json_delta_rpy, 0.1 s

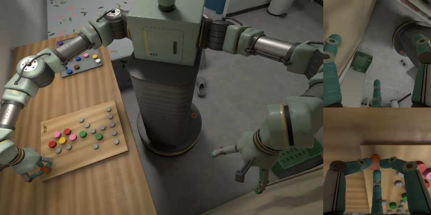R 632 -395 837, -1 0 -100, -100 -6 1, 18, tips 0 -21 142, 14 6 141, -13 8 141. L 496 330 1042, 0 0 -100, 0 -100 0, 142, tips 0 82 147, 71 -41 147, -71 -41 147. Base. Camera 683 151 1574, -50 -15 -85, -23 97 -4

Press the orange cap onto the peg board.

{"right": {"grip": 0.17}}
